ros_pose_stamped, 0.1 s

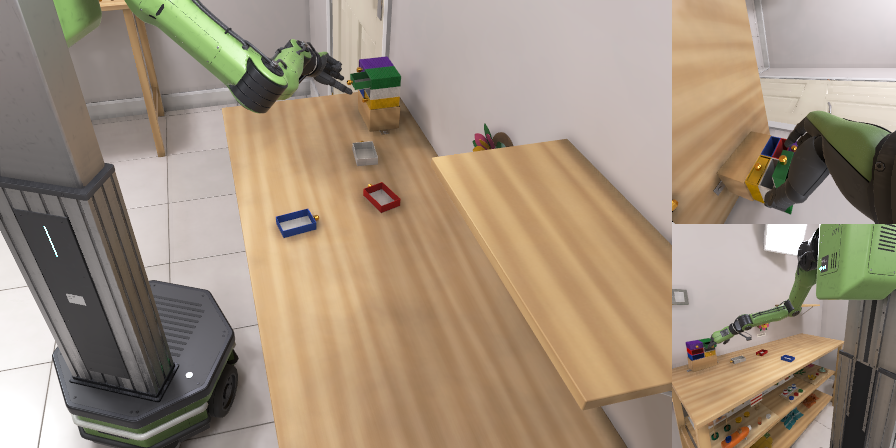R 465 -507 151, 34 -73 -60, 89 45 -5, 49, tips 15 3 124, 14 91 125, 6 44 74, -10 40 66. Base. Camera -949 -843 895, 74 19 -65, 24 -97 -1
pose: {position: {x: 0.4650, y: -0.5071, z: 0.1511}, orientation: {x: 0.458, y: 0.767, z: -0.252, w: 0.372}}
gripper: {position: 0.0491}
thumb: {thumb_x: 0.0146, thumb_y: 0.0032, thumb_z: 0.1243}
index: {index_x: 0.0145, index_y: 0.0908, index_z: 0.1255}
middle: {middle_x: 0.0061, middle_y: 0.0438, middle_z: 0.0738}
ring: {ring_x: -0.0100, ring_y: 0.0403, ring_z: 0.0659}
base: {forward: 0.0000, left: 0.0000, turn_left: 0.000}

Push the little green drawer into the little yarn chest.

pose: {position: {x: 0.4455, y: -0.5120, z: 0.1516}, orientation: {x: 0.456, y: 0.776, z: -0.255, w: 0.355}}
gripper: {position: 0.0492}
thumb: {thumb_x: 0.0145, thumb_y: 0.0031, thumb_z: 0.1243}
index: {index_x: 0.0145, index_y: 0.0910, index_z: 0.1255}
middle: {middle_x: 0.0062, middle_y: 0.0439, middle_z: 0.0740}
ring: {ring_x: -0.0100, ring_y: 0.0397, ring_z: 0.0656}
